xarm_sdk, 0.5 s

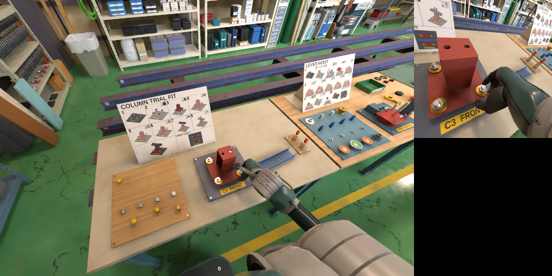R 393 -284 922, 24 25 -94, 74 -67 1, 21, tips 15 23 125, 16 77 126, 6 43 74, -10 40 66, -21 39 59. Base. Head -20 49. Camera 127 -30 1557, 61 -22 -76, -34 -94 0
arm.set_servo_cartesian([392.7, -284.4, 921.9, 179.6, -20.1, 48.0])
arm.set_gripper_position(190)
arm.move_thumb(14.7, 23.3, 124.6)
arm.move_index(15.5, 76.5, 126.0)
arm.move_middle(5.9, 43.1, 74.0)
arm.move_ring(-9.6, 40.4, 65.7)
arm.move_little(-21.4, 38.8, 59.4)
base.move(0.0, 0.0, 0.0)
head.move(-20.0, 49.2)

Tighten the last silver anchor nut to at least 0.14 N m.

arm.set_servo_cartesian([404.7, -316.2, 921.3, 179.7, -19.9, 47.8])
arm.set_gripper_position(145)
arm.move_thumb(14.6, 22.6, 124.6)
arm.move_index(14.9, 66.3, 124.7)
arm.move_middle(5.9, 43.1, 74.1)
arm.move_ring(-9.6, 39.8, 65.2)
arm.move_little(-21.1, 38.8, 59.5)
base.move(-0.4, -0.3, -0.1)
